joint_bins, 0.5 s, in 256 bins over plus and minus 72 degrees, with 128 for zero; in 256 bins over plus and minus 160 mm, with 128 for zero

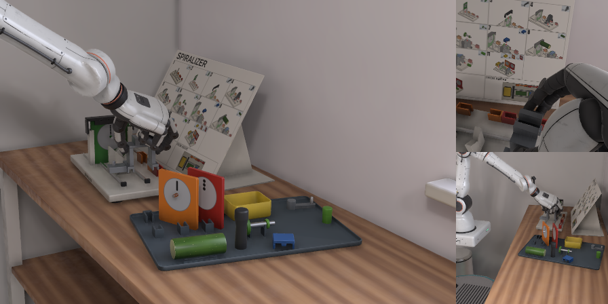R joints -4 4 120 49 23 -33, 636 156 944, 7 48 -87, 99 -11 2, 59, tips 22 26 177, 34 106 178, 9 106 178, -14 61 79, -31 59 72. Torso joints 416. Base. Camera 74 -1493 1450, 42 86 -29, 90 -43 2

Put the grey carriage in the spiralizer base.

125 131 129 139 130 112 82 128 128 128 128 128 128 128 128 128 128 128 128 128 128 128 128 128 128 128
